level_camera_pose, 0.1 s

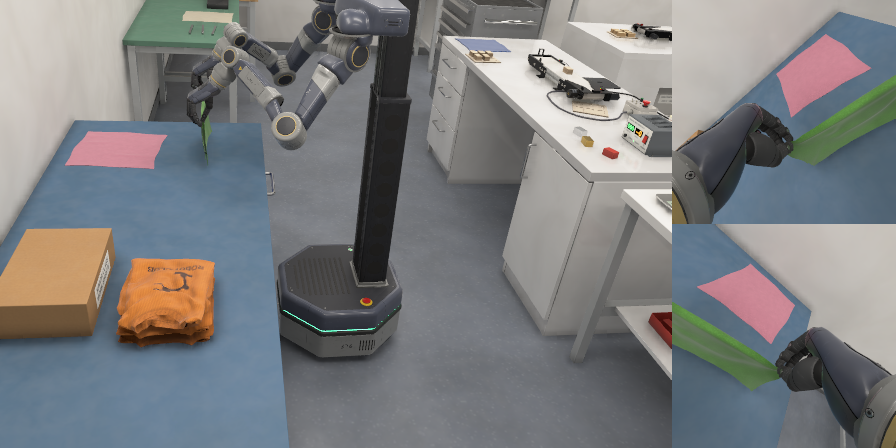R -415 761 2092, 0 100 0, -99 0 -15, 0, tips 14 47 121, 21 55 125, 4 54 124, -13 51 122, -28 52 109. L -380 763 1849, 1 100 0, 99 -1 14, 0, tips 18 -44 123, 22 -57 126, 5 -51 124, -12 -50 122, -28 -51 109. Base. Camera 1727, 4 52 85, 100 -7 0
R396690773500600500401500485000t500500500i500500500m500500500r500500500l500500500 L405691712501600500599499514000t500500500i500500500m500500500r500500500l500500500 B500500500

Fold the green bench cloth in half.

Rt507531481i499479490m501492496l500501500 Lt503466479i497524488m500508496
